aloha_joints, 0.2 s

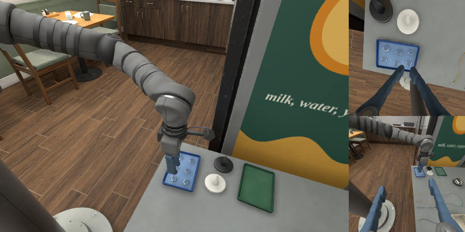R joints -9 48 28 139 -103 95 -73, 358 -226 302, 31 82 -49, 95 -25 19, 124. L joints 71 16 -81 71 -142 106 5, 600 61 68, -1 0 -100, -26 -97 0, 17. Camera 606 -307 578, -1 77 -64, 100 3 2
[1.242, 0.277, -1.420, 1.238, -2.473, 1.851, 0.096, 0.13, -0.151, 0.841, 0.488, 2.420, -1.794, 1.650, -1.273, 1.00]

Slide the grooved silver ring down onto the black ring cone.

[1.205, 0.253, -1.419, 1.191, -2.483, 1.798, 0.099, 0.13, -0.152, 0.839, 0.489, 2.419, -1.793, 1.650, -1.275, 1.00]
